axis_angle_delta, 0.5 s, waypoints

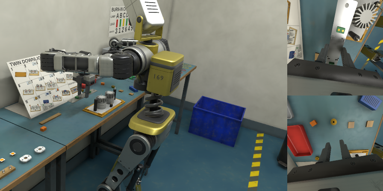R 420 -371 122, 1 0 -100, -99 -15 -1, 28. L 371 8 107, 0 0 -100, -100 2 0, 37. Base. Camera -421 1150 713, 33 -86 -38, -90 -41 13

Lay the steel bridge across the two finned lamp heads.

right position: 0.0 0.0 0.0
left position: -5.5 -12.4 2.9; rotation: -0.96 -0.21 -0.18 0.2; gripper: 2.7
base: 0.0 0.0 0.0
